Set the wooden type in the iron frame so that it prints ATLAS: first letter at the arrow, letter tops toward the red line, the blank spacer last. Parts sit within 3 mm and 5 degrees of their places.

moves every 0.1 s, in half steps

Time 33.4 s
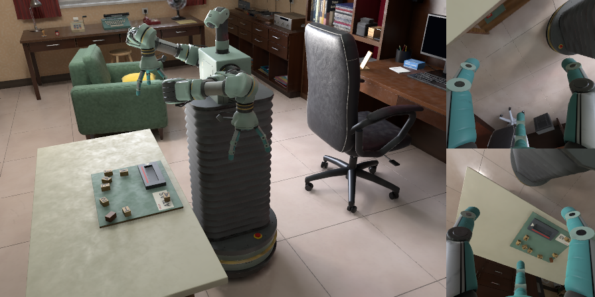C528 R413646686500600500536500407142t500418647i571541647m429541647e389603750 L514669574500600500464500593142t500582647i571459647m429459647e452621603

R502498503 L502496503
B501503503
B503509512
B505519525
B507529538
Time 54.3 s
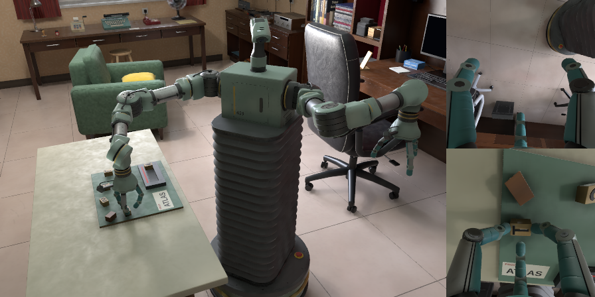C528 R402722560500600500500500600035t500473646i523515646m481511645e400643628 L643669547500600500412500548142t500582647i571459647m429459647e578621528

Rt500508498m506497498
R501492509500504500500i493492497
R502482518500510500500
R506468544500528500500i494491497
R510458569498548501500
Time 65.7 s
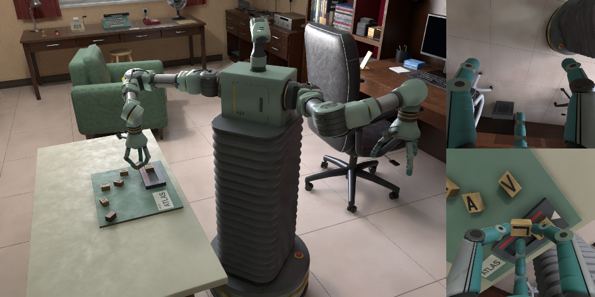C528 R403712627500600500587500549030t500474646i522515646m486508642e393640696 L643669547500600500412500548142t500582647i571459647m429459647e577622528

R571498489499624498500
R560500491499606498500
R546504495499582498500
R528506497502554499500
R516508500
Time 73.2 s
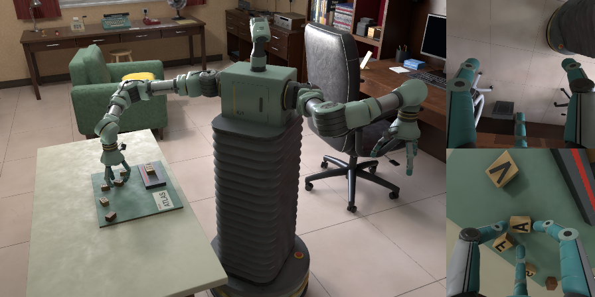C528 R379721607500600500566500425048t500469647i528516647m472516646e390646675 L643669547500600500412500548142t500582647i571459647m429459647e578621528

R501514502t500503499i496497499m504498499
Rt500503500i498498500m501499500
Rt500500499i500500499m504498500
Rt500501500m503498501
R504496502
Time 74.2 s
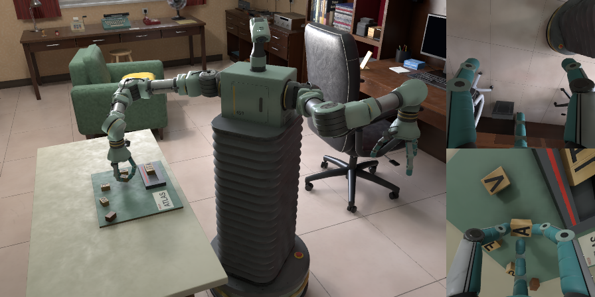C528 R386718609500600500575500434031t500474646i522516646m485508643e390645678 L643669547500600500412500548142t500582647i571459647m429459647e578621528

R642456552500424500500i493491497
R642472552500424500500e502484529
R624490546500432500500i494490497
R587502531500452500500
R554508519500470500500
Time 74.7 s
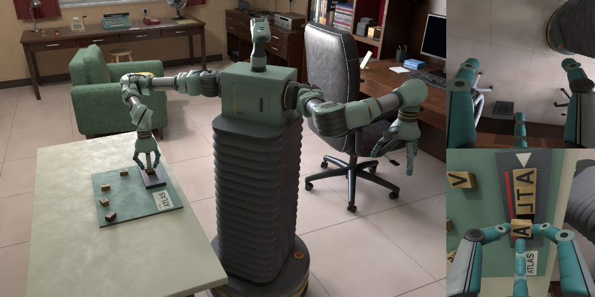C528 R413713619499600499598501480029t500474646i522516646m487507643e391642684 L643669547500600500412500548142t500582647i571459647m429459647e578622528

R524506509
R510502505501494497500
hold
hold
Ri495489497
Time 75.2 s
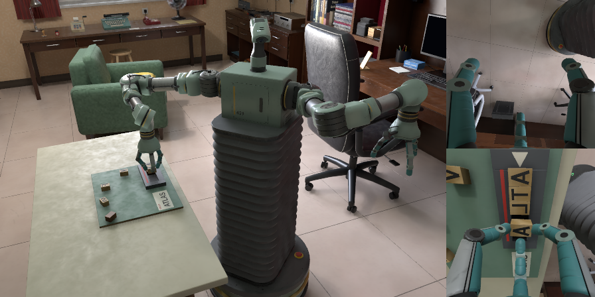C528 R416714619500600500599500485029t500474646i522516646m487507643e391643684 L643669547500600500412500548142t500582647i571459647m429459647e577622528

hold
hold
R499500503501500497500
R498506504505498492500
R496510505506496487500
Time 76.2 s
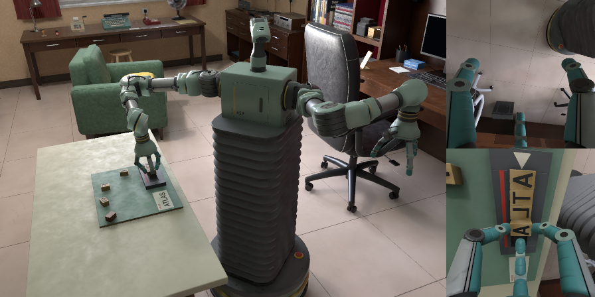C528 R415718620511599505599490488030t500474646i523515646m487507643e391644684 L643669547500600500412500548142t500582647i571459647m429459647e578622528

R498508501
R496504500
R495504499
R498504501497500507500
R502508503496500512500
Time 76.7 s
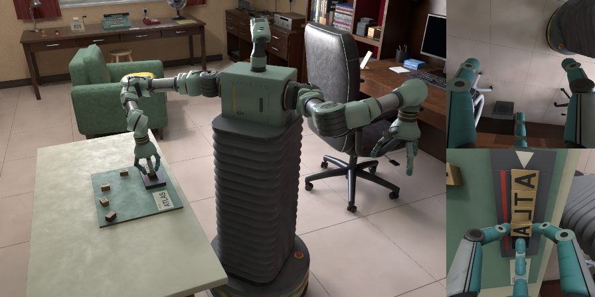C528 R414719620510599505599490488030t500474646i523515646m487507643e391644683 L643669547500600500412500548142t500582647i571459647m429459647e578622528

R506508506493500519500
R507506507493500519500
hold
R503500505497500507500
hold
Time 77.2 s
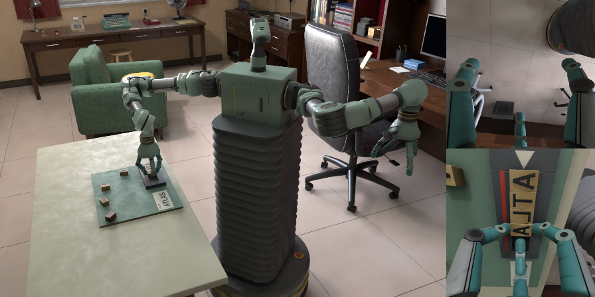C528 R414720620500600501599500488030t500474646i523515646m487507643e391645684 L643669547500600500412500548142t500582647i571459647m429459647e577622528

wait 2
Rt500505499i496494498
Rt500501500i499498500
Rt500499500i501500500m499501500
Rt500498500i502501500m498501500
Rt500497500i504501500m496502501
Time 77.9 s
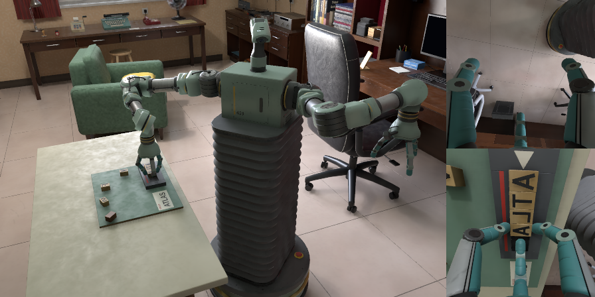C528 R415721621500600501599500488033t500472647i524516647m486508643e391645684 L643669547500600500412500548142t500582647i571459647m429459647e578622528

R499498503t500495500i505502500m493504501
R499492503t500492500i507502500m487508503
R501484502t500498500i502500500m490506503
R501474502t500499500i501499500m491505502
R500468500i500499500
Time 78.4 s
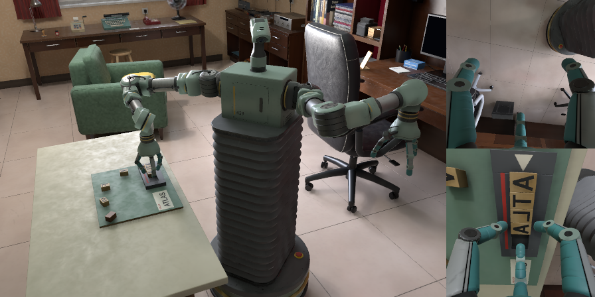C528 R414718621500600501599500488050t500466647i529517647m473515646e391644685 L643669547500600500412500548142t500582647i571459647m429459647e578622528

R492470491500508500500
R479474478500518500500m498501500
R457482453500538500500
R436490429500556500500
R415494404498574501500e493502420
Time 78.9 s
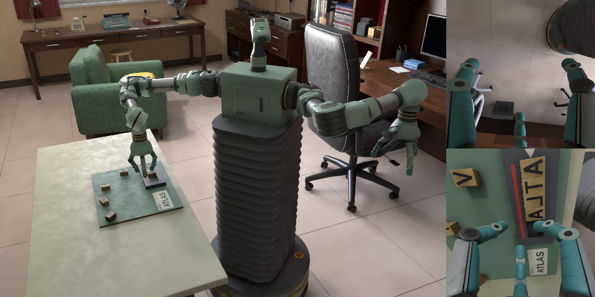C528 R409714614500600501596500471052t500466647i529517647m471517646e390643681 L643669547500600500412500548142t500582647i571459647m429459647e577622528

R403498391498584501500
R396496383498592501500
R393498383498594501500
R395498382498594501500
R398500387499590503500
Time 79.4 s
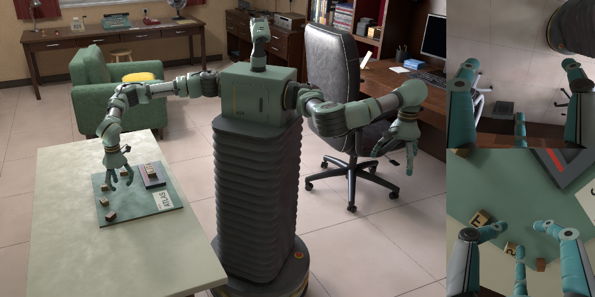C528 R385714588501600500553500415052t500466647i529517647m471517646e391645660 L643669547500600500412500548142t500582647i571459647m429459647e578621528

R412502402499578503500
R429508422499564503500
R452510448498544501500
R471508471498526501500
R487504489
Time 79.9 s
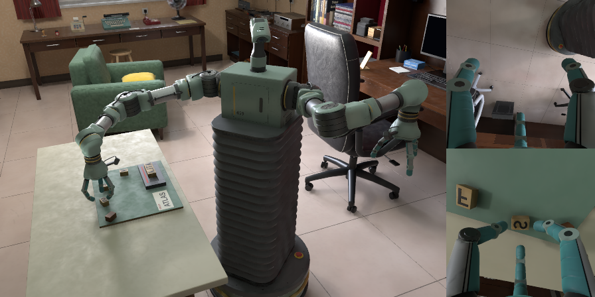C528 R372716574501600500518500402052t500466647i529517647m471517646e395648640 L643669546500600500412500548142t500582647i571459647m429459647e578621528

R496500498499504503500
hold
hold
hold
R499508503
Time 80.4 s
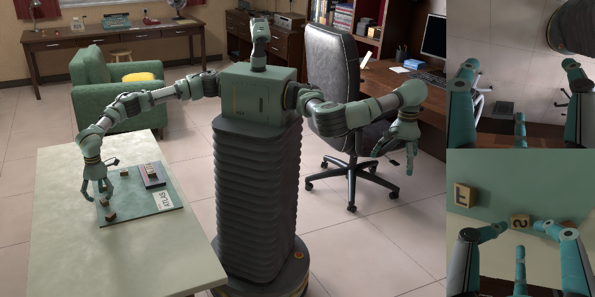C528 R372717573500600500517500401052t500466647i529517647m471517646e396648640 L643669547500600500412500548142t500582647i571459647m429459647e578621528

R498520501
R498530501
R500530500t500504500i496498500m503499500
R501522502500502500500t500512500i490494500m510495500
R501512502
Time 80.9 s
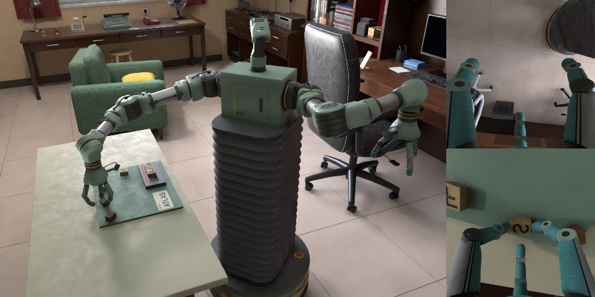C528 R372722573500600500516500401041t500472647i525515647m475514646e396651638 L643669547500600500412500548142t500582647i571459647m429459647e578621528

Rt500502499i497498499m502499499
Rt500503498i494496497m503498498
Rt500506496i491493495m505497497
R501498502i492494496
R506490506498496501500t500508497i492492496m505497498
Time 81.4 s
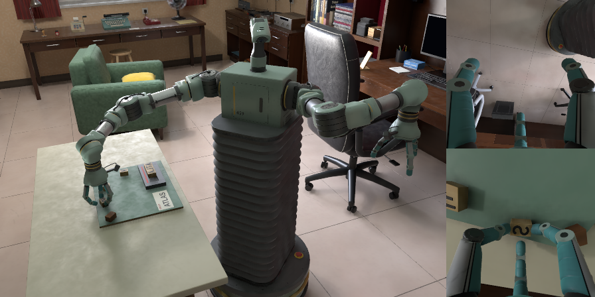C528 R372723573500600500516500401033t500473646i522516646m482510644e397652638 L643669547500600500412500548142t500582647i571459647m429459647e578621528

R516480514498490501500t500508498i493491497
R534466533500474500500
R557456554500456500500i494490497m501499500
R585452577500434500500
R606454597500418500500
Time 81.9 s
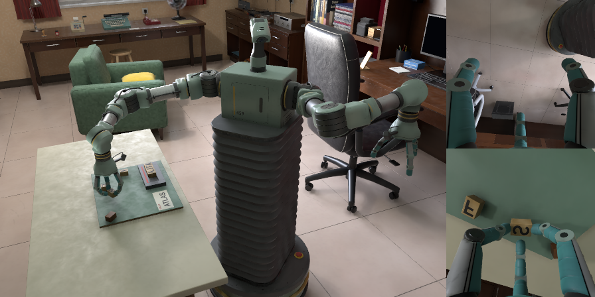C528 R382716582499600500543500410031t500474646i522515646m485509643e393648649 L643669547500600500412500548142t500582647i571459647m429459647e578621528

R620466607502408499500
R626478613502404499500
R627490612501402497500
R623496610501404497500e498484577
R609502597502416499500i494489497
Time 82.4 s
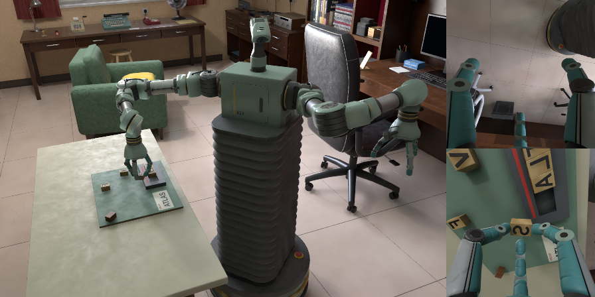C528 R407712604499600499590500457031t500474646i522515646m485509643e390644671 L643669547500600500412500548142t500582647i571459647m429459647e578622528

R590506578502430499500
R561508554502452499500
R536508532502472499500
R517506516
R507502507501496497500
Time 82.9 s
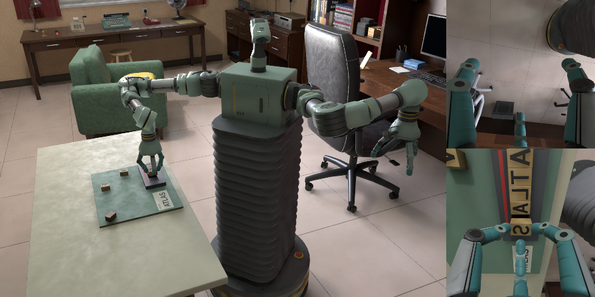C528 R417714614499600500599501484032t500474646i523515647m485509643e390643677 L643669547500600500412500548142t500582647i571459647m429459647e578622528

hold
hold
R501498502500500500500
hold
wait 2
R498502501503498493500
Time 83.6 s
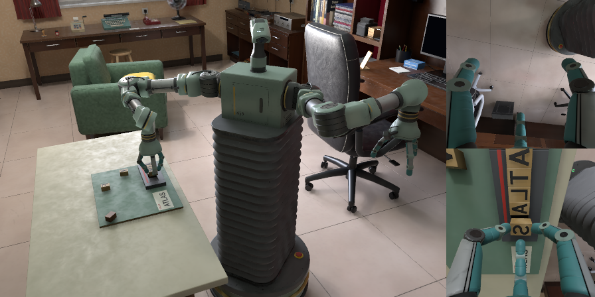C528 R418714614500600500599500484032t500474646i523515647m485509643e390643678 L643669547500600500412500548142t500582647i571459647m429459647e578622528

R494506501504498488500
R492508502507498484500
R492510502507498481500
R495510503
R498512501i494489496
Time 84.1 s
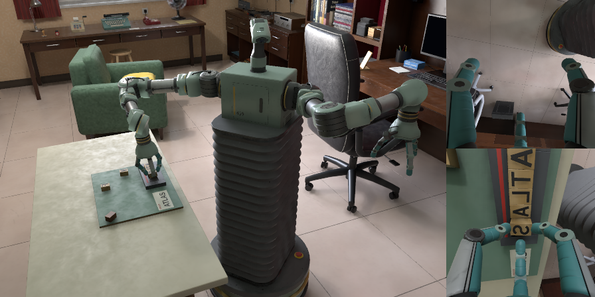C528 R417717614511599505598490486032t500474646i523515647m485509643e390644678 L643669547500600500412500548142t500582647i571459647m429459647e578622528

R499510503
R498508501
R496504500
R495502499
R498504501499500505500
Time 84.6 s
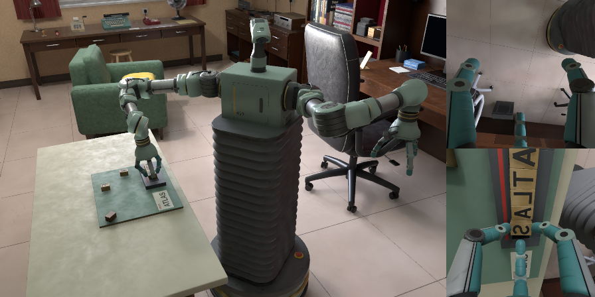C528 R416718614511599505598490485032t500474646i524514646m485509643e390645677 L643669547500600500412500548142t500582647i571459647m429459647e578622528

R502508503496500512500t500507498i494491497m498501501
R506510506493498519500i493490496m499500500
R507510507491498520500t500507497i492489496
R506506506m501500500
R503502505497500507500i493489496
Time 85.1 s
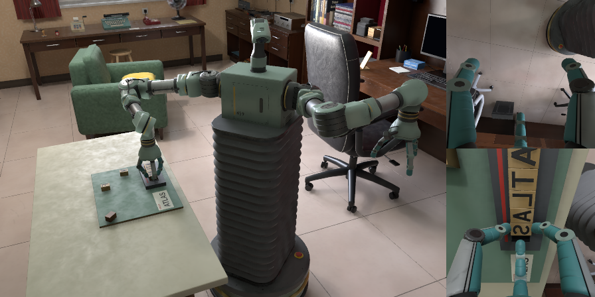C528 R417720615501600501599499486032t500474646i524514646m484509643e390646678 L643669547500600500412500548142t500582647i571459647m429459647e578622528

Rt500505499i496492498m498502502
R501498502m497501501
hold
Rt500506498
Rt500503499i498496499m501500500
R500498504t500500499i499500500
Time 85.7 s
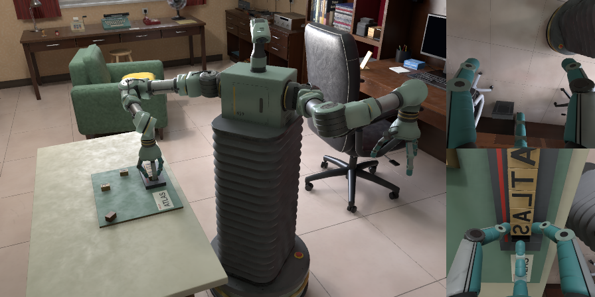C528 R417720615500600501599500486035t500473647i524514647m482510644e390646678 L643669547500600500412500548142t500582647i571459647m429459647e578622528

Rt500498500i501501500m500501500
Rt500497500i502501500m498502500
Rt500496500i504501500m496502500
Rt500493500i507503500m490505501
R501494502i505502500m490505502
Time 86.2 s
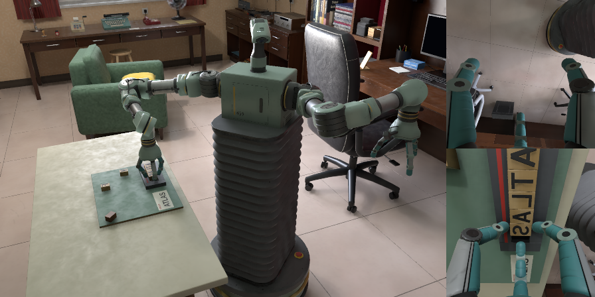C528 R417721615500600501599500486043t500468647i527517647m479512645e390646678 L643669547500600500412500548142t500582647i571459647m429459647e578622528

R501488502m492505502
R500478500t500501500i500499500m496502501
R500470500
R496468490498496501500
R490472476500492500500
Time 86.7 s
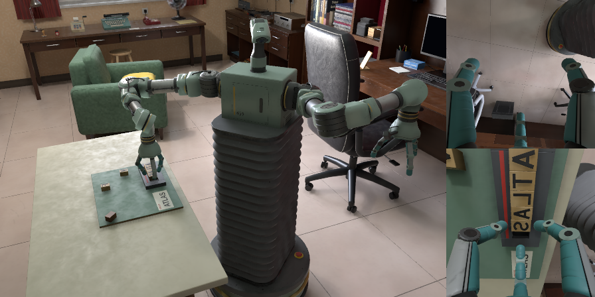C528 R416717615500600500599500487052t500466647i530517647m471516646e390644678 L643669547500600500412500548142t500582647i571459647m429459647e578622528

R477480446500482500500
R463488413500472500500
R450494380500460500500e501492391
R442496360498454501500e507488374
R438498348498450501500
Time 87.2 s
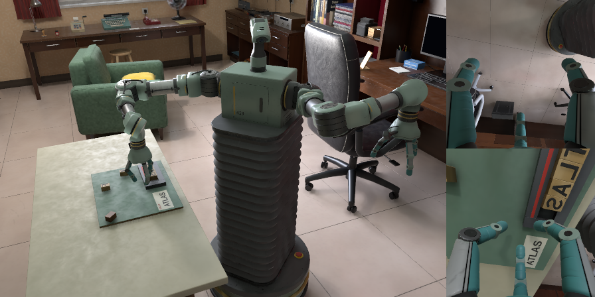C528 R409714596501600501600499508052t500466647i530517647m471516646e390642662 L643668547500600500412500548142t500582647i571459647m429459647e577621528

R435498345499448503500
R435496345498448501500
R436494349498448501500
R441498362498452501500
R449504379498458501500
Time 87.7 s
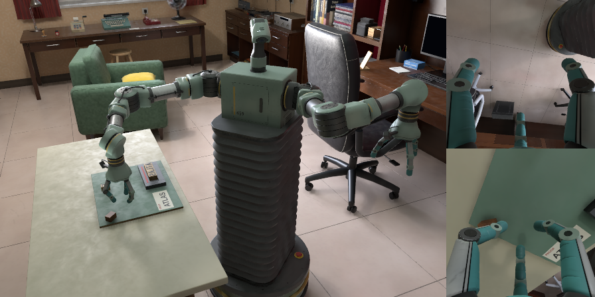C528 R396714566501600501592499540052t500466647i530517647m471516646e398641633 L643669547500600500412500548142t500582647i571459647m429459647e578622528

R460508407498468501500
R473510441498480501500
R485508472499488503500
R494504490
hold
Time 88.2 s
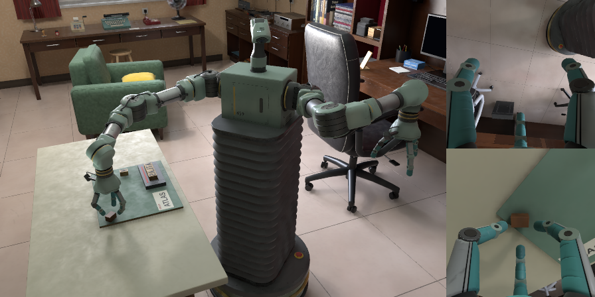C528 R390716550500600501582500557052t500466647i530517647m471516646e407643617 L643669546500600500412500548142t500582647i571459647m429459647e578621528

R499498503498500501500
hold
hold
hold
R502510503
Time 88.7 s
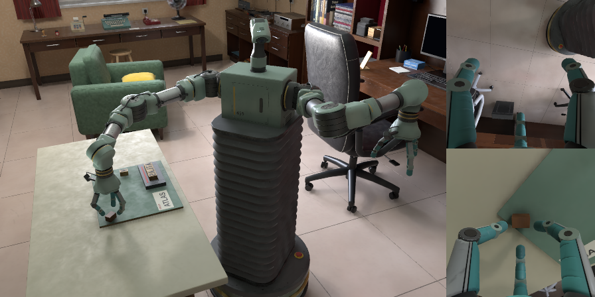C528 R389716550500600500582500557052t500466647i530517647m471516646e407643617 L643669547500600500412500548142t500582647i571459647m429459647e578621528

R502520503
R502530503499502498500
R502532503t500504500i496498500m503499500
R502524503t500512500i489494500m510495500
R502514503t500503499i495498498m504498499
